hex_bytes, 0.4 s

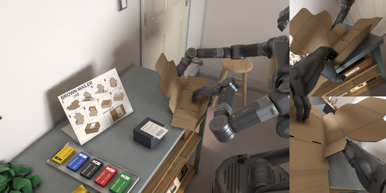R 199 1059 1571, -19 96 -19, -67 -27 -69, 29, tips 52 104 75, 27 144 96, 5 153 102, -18 144 98, -39 120 89. L 336 1041 1379, -17 98 11, 81 20 -55, 75, tips 15 -3 124, 21 -91 125, 3 -93 125, -13 -91 122, -28 -91 109. Base. Camera 1831, 0 59 81, 100 0 0

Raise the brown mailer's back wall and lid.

9DA7F47A87FE8496F8B058198017EF8008008008008008008008008008008008008008008007FC7FA80337E8008008008008008007FC80F7F9800800800800800800800800800
